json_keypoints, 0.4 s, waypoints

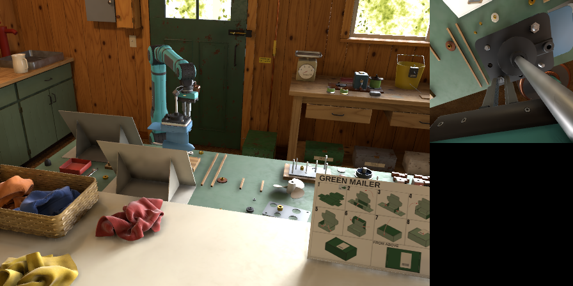R 533 334 283, 0 0 -100, -14 -99 0, 13. Base. Camera 2325 879 967, -89 -19 -41, -22 97 2
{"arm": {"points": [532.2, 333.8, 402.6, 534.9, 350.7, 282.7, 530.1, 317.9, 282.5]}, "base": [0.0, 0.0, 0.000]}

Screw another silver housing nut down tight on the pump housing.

{"arm": {"points": [534.9, 338.1, 402.1, 546.9, 344.0, 282.1, 523.2, 331.6, 282.1]}, "base": [0.0, -0.1, 0.000]}
